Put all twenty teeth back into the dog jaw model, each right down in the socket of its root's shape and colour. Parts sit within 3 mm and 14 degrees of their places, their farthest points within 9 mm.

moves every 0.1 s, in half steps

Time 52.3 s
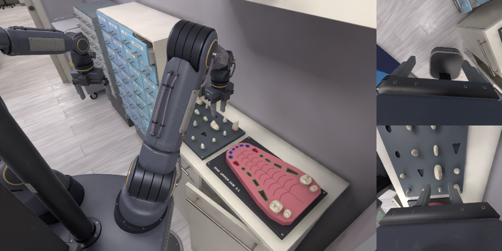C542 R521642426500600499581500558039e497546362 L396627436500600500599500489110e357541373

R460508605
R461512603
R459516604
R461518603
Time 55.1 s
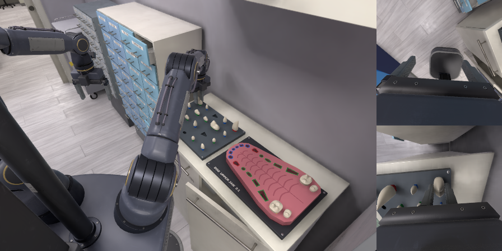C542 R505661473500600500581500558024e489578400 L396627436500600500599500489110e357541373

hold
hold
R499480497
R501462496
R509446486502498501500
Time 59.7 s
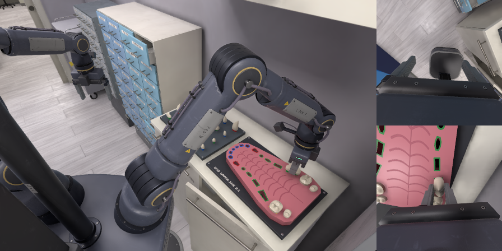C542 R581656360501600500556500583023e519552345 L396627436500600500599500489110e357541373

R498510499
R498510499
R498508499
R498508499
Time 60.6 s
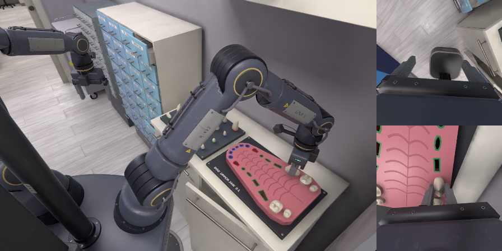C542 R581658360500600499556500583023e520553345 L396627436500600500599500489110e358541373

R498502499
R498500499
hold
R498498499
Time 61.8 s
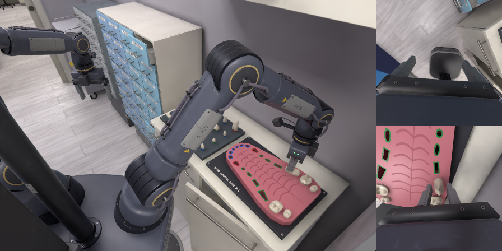C542 R578652363500600500558500582033e517550344 L396626436500600500599500489110e357541373

R439466562500512500500
R426474574500512500500
R419480583500512500500
R417486584500512500500e469484511
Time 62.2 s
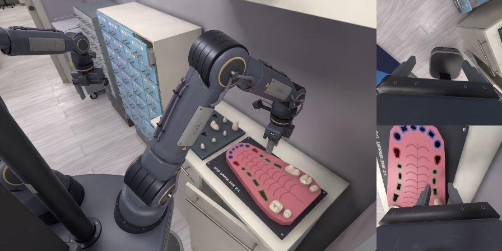C542 R564647379500600500565500576039e509545343 L396627436500600500599500489110e357541373

R417492584500512500500
R417496584500512500500
R417498584500512500500
R414500587501512503500
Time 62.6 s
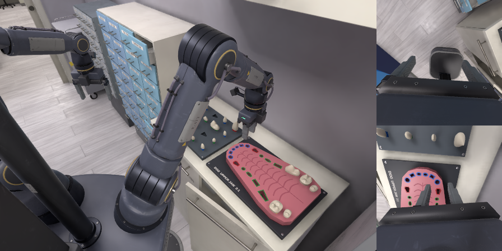C542 R547646397501600500571500570039e504544347 L396627436500600500599500489110e357541373

R419504584502512501500
R419508584500512500500
R417514584500512500500
R423518579500512500500
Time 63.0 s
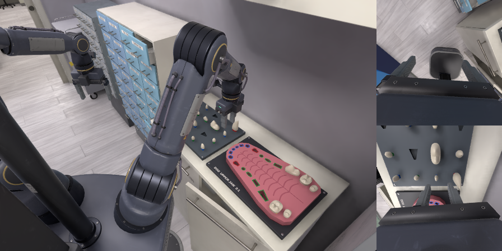C542 R530649415500600500577500564039e501545356 L396627436500600500599500489110e357541373

R433526566502512501500
R445532555502510501500
R465540535502508501500
R483544513
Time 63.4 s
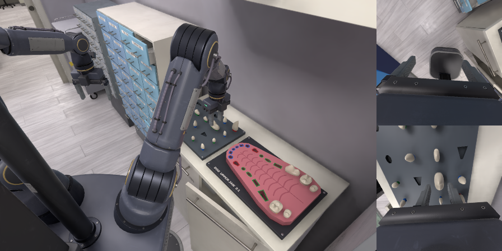C542 R520656425500600500581500559039e498548366 L396627436500600500599500489110e357541373

R495538503
R498526499500500500500
R501512498
hold
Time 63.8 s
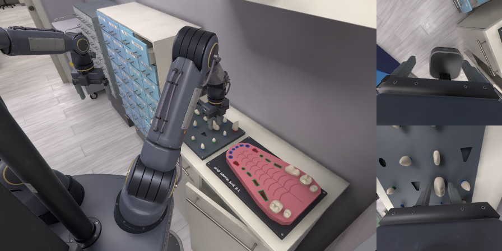C542 R520661425500600500581500559039e499551370 L396627436500600500599500489110e357541373

hold
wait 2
R500500500500500500461
hold
hold
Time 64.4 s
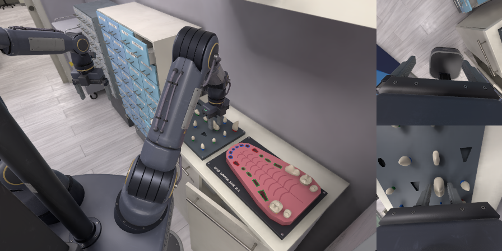C542 R520662425500600500581500559031e499551370 L396627436500600500599500489110e357541373

hold
hold
hold
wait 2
R499482497
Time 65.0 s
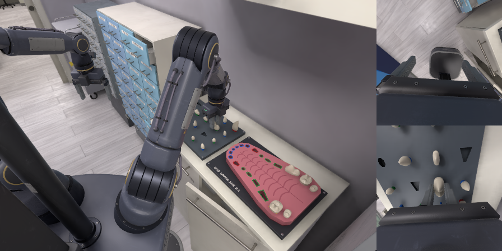C542 R520661425500600500581500559023e499551370 L396627436500600500599500489110e357541373

R499466496
R504454487500502500500
R510452472500506500500
R519456445500508500500
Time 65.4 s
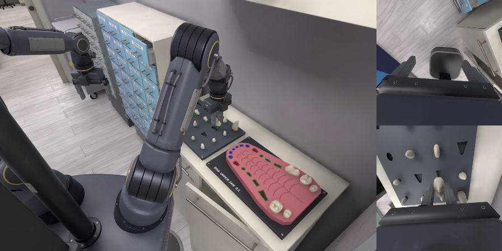C542 R522652421500600500583500557023e499547364 L396627436500600500599500489110e357541373

R524462422500510500500
R531468407500510500500
R534474400500510500500
R535478396500510500500
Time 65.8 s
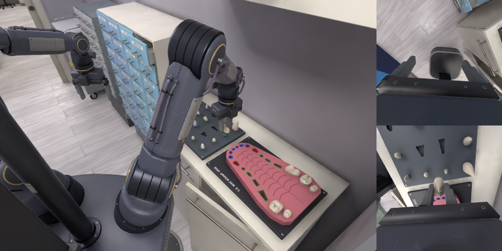C542 R528646402500600501586500550023e499542348 L396627436500600500599500489110e357541373

R535482396498510499500
R535486398498510499500
R536488394500510500500
R536490394500510500500
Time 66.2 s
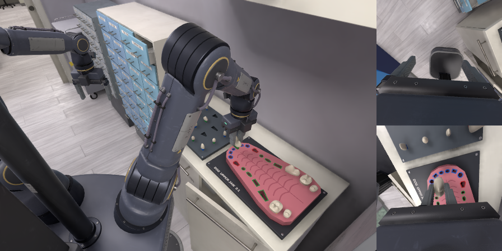C542 R536644381500600501590500544023e498539331 L396627436500600500599500489110e357541373

R536492394500510500500
R535496396498512499500
R536498394498512499500
R535502396498510499500
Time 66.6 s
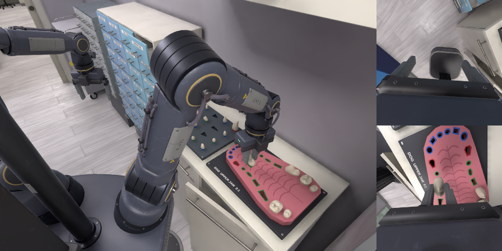C542 R543643359500600500593500537023e495538320 L396627436500600500599500489110e357541373

R534506400500510500500
R530512411500510500500
R529516421500510500500
R520522439498510499500
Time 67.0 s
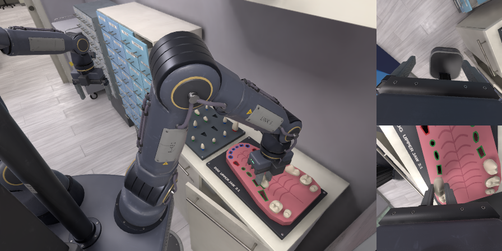C542 R550646342500600501595500530023e493538318 L396627436500600500599500489110e358541373

R513528460498508499500
R505528479
R501520492
R499510497
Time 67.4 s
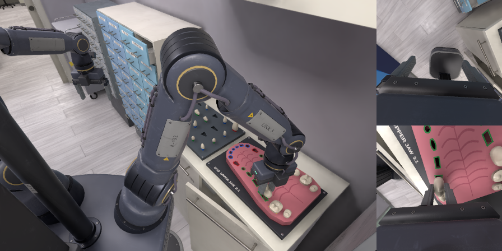C542 R551652338500600500596500528023e496538324 L396627436500600500599500489110e358541373

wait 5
R498498499
hold
hold
R498498499
hold
R498500499
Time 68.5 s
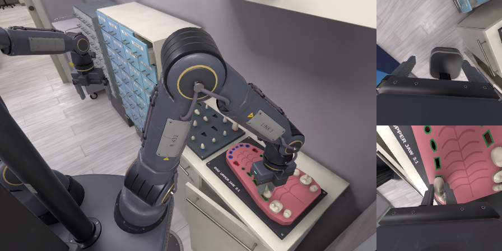C542 R551652338500600500596500528023e497538324 L396627436500600500599500489110e358541373

R499504497
R499508497500502500500
R499508497
R498508499
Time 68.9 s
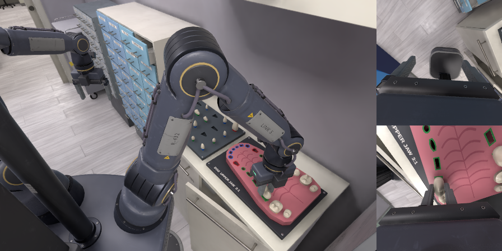C542 R551653338500600500596500527023e497538326 L396627436500600500599500489110e358541373

R498508499
R499510497
R499510497
R498512499
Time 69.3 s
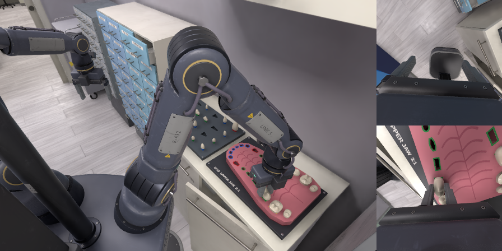C542 R551655338500600500596500527023e499539328 L396627436500600500599500489110e358541373

R498512499
R498512499
R498510499
R498512499
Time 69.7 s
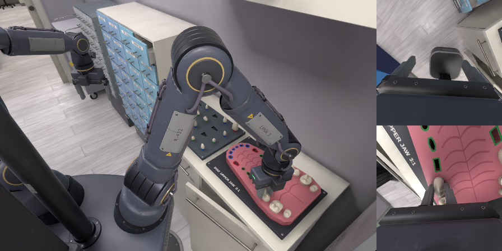C542 R551658338500600499596500527023e500539331 L396627436500600500599500489110e358541373

R498512499
R498512499
R498514499
R498518499e509506522
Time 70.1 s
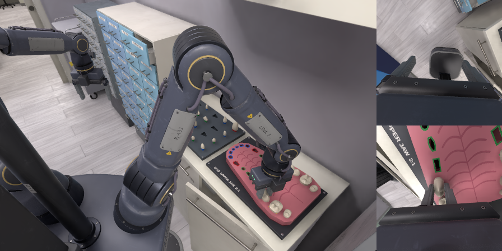C542 R551658338500600499596500527023e501540332 L395627436500600500599500489110e358541373

R498514499e506506519
R498510499502500501510
R498506499
R498502499500500500500
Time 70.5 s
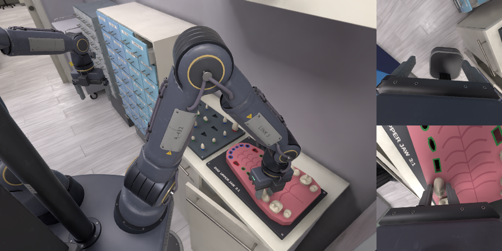C542 R551659338500600500596500527033e501540333 L396627436500600500599500489110e358541373

hold
R499496497
hold
hold
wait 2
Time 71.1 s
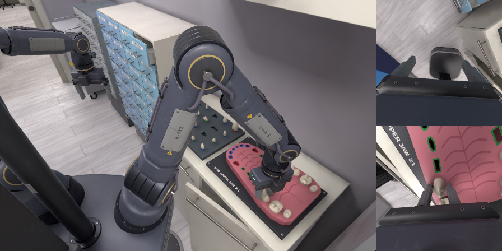C542 R551659338500600500596500527033e501540333 L396626436500600500599500489110e358541373

R498480499
R495460503
R483442520502496501500
R468434538500494500496
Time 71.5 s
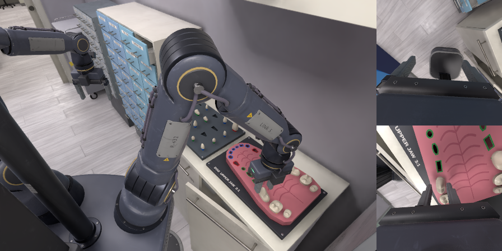C542 R549650341500600500596500528033e496538324 L396627436500600500599500489110e357541373

R452438560500492500500
R438452576500492500500
R430466588500492500500
R428476590500492500500
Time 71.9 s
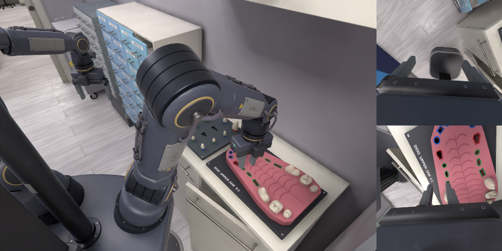C542 R536641357500600500594500534029e491539310 L396627436500600500599500489110e358541373

R425486591500492500500
R424490595502492501500
R424496593501492503500
R424498593501492503500
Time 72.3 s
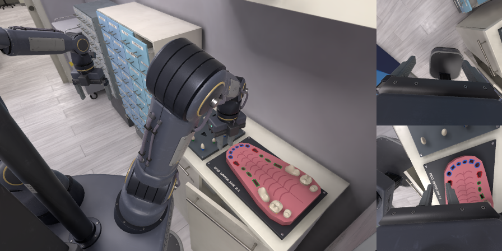C542 R521639377500600499592500540029e494539314 L396627436500600500599500489110e358541373

R426502593502492501500
R426504593502492501500
R426506595502492501500
R427508591502492501500
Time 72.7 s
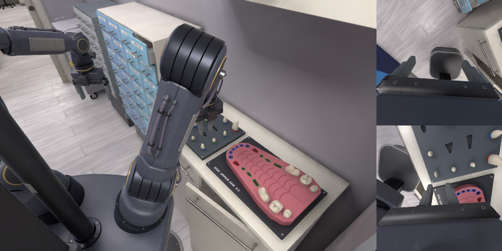C542 R506640396501600500589500545029e497538329 L396627436500600500599500489110e357541373

R427510591502492501500
R427512591500492500500
R426514593500492500500
R427516591502492501500
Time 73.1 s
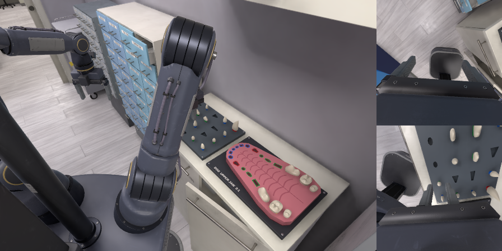C542 R491643416501600499587500550029e495540349 L396627436500600500599500489110e357541373

R428518590502492501500
R428522590502492501500
R430526588502492501500
R433530585502492501500
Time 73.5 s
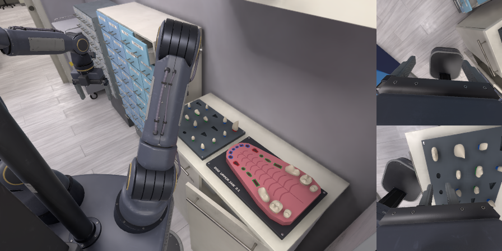C542 R476648435500600500584500555029e489546368 L396627436500600500599500489110e357541373

R443532574500492500500
R452536560500492500500
R471540537
R486542516502498501500
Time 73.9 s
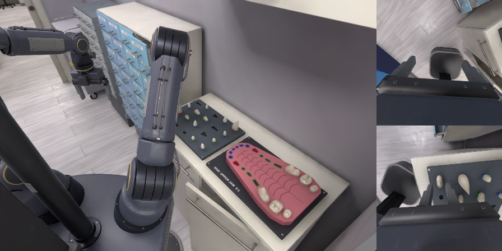C542 R468657446500600499581500558029e483554382 L396627436500600500599500489110e357541373

R498536506
R500526500
R501514498
hold
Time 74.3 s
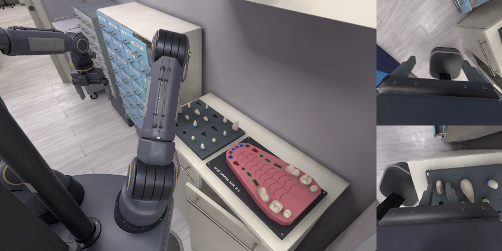C542 R468661446500600500581500558029e483557385 L396627436500600500599500489110e357541373

hold
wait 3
R501498496
hold
hold
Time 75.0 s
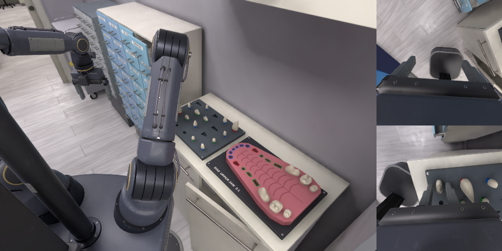C542 R468661446500600500581500558029e483556384 L396627436500600500599500489110e357541373

hold
R501500498500500500471
hold
hold
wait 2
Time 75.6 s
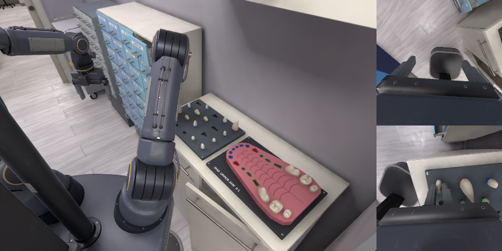C542 R468662446500600500581500558013e483556385 L396627436500600500599500489110e357541373

hold
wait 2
R499480497
R501462496
R511454485
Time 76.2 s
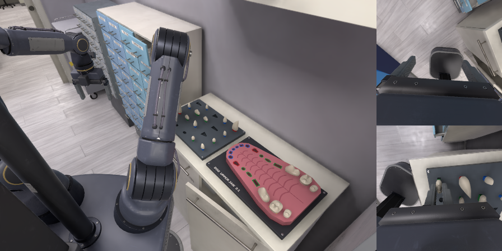C542 R468657446500600500581500558013e483555383 L396627436500600500599500489110e357541373

R525456468500504500500
R543462447500506500500
R558466429500506500500
R569472415500506500500
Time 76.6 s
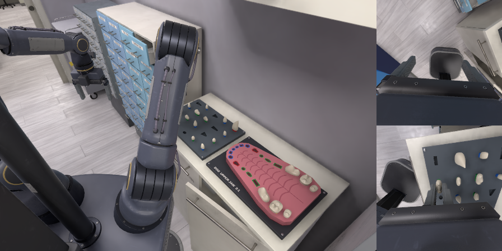C542 R478649434500600500583500555013e488548372 L396627436500600500599500489110e357541373

R572476410500506500500
R572482412498506499500
R572484412498508499500
R575486409500508500500
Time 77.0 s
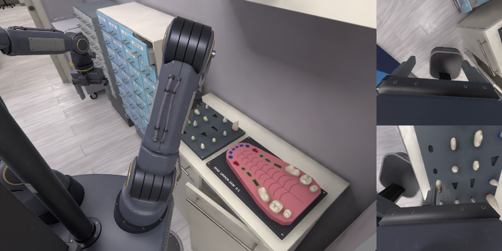C542 R493646416500600500586500551013e495542354 L396627436500600500599500489110e357541373

R572488410500506500500
R572490410498506499500
R575490409498506499500
R575492409500508500500
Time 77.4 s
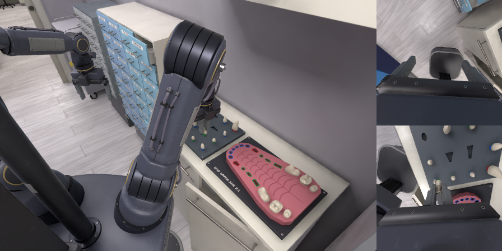C542 R508644397500600500588500547013e498539336 L396627436500600500599500489110e357541373

R573494409500508500500
R573496409498506499500
R572498410498506499500
R575500409499508497500
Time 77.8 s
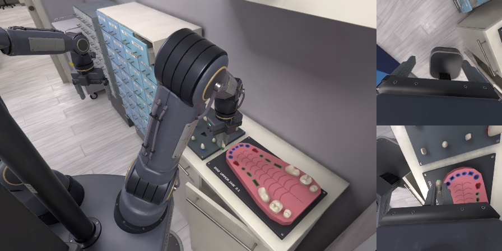C542 R524643378499600500590500543013e496538323 L396627436500600500599500489110e357541373

R572500410501508498500
R572504412500506500500
R572506412500506500500
R567512419498506499500
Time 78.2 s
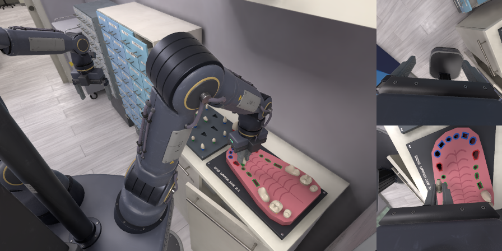C542 R539645360499600501592500538013e494538318 L396627436500600500599500489110e357541373

R558516429499506497500
R544522443499506497500
R533526458501506498500
R518526477500504500500
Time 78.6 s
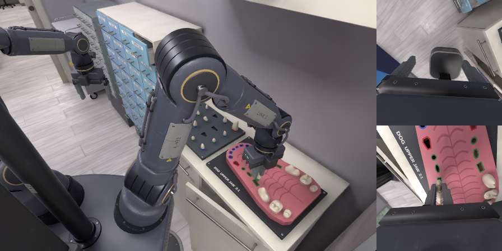C542 R548650350500600500594500534013e495538323 L396627436500600500599500489110e357541373

R505522491
hold
R496502499
hold
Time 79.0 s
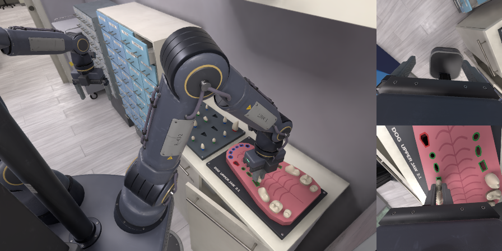C542 R548652349500600500594500534013e497538326 L396627436500600500599500489110e357541373

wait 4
R498498499
hold
hold
hold
R498502499
R499506497
